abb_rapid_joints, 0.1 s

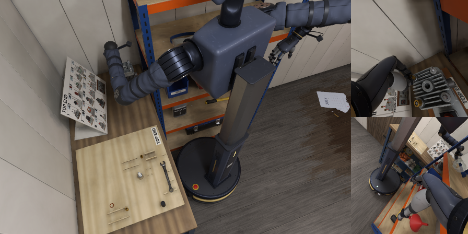R joints 72 143 -118 115 124 -70 -132, 17 -466 242, 0 0 -100, 13 99 0, 96, tips 15 -12 123, 21 106 124, 4 106 125, -13 107 122, -28 104 102. L joints 35 32 -30 80 35 -62 12, 644 275 187, 0 0 -100, -99 15 0, 0, tips 14 -38 123, 18 -57 127, 6 -42 120, -10 -41 57, -21 -41 51. Torso joints 931. Base. Camera -430 560 1135, 47 -30 -83, -59 -81 -4
T_ROB_R: MoveAbsJ [72.1,142.9,-117.8,115.4,123.5,-69.8,-131.8], vmax, fine, tool0;
T_ROB_R: g_MoveTo 96.0;
T_ROB_R: Set_thumb [15.0,-12.0,123.1];
T_ROB_R: Set_index [21.1,105.7,124.2];
T_ROB_R: Set_middle [4.0,106.2,125.3];
T_ROB_R: Set_ring [-12.5,106.7,121.6];
T_ROB_R: Set_little [-28.1,104.4,102.2];
T_ROB_L: MoveAbsJ [35.0,32.4,-30.2,80.0,35.2,-62.3,12.2], vmax, fine, tool0;
T_ROB_L: g_MoveTo 0.0;
T_ROB_L: Set_thumb [14.4,-38.0,123.2];
T_ROB_L: Set_index [17.6,-57.1,127.1];
T_ROB_L: Set_middle [5.8,-42.2,120.3];
T_ROB_L: Set_ring [-9.8,-41.5,56.7];
T_ROB_L: Set_little [-21.4,-40.7,51.3];
Set_torso [931.3];
Set_base [0.0,0.0,0.0];

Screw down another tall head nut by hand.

T_ROB_R: MoveAbsJ [72.1,142.7,-117.8,115.2,123.6,-69.8,-131.7], vmax, fine, tool0;
T_ROB_R: Set_thumb [14.9,-11.9,123.1];
T_ROB_R: Set_index [21.1,105.6,124.3];
T_ROB_R: Set_middle [3.9,106.2,125.3];
T_ROB_L: MoveAbsJ [35.3,32.1,-30.4,79.7,35.0,-62.4,12.3], vmax, fine, tool0;
T_ROB_L: Set_thumb [18.1,-65.2,110.3];
T_ROB_L: Set_index [18.9,-34.0,117.2];
T_ROB_L: Set_middle [5.4,-39.5,117.9];
T_ROB_L: Set_ring [-9.9,-41.5,56.6];
T_ROB_L: Set_little [-21.0,-40.6,51.2];
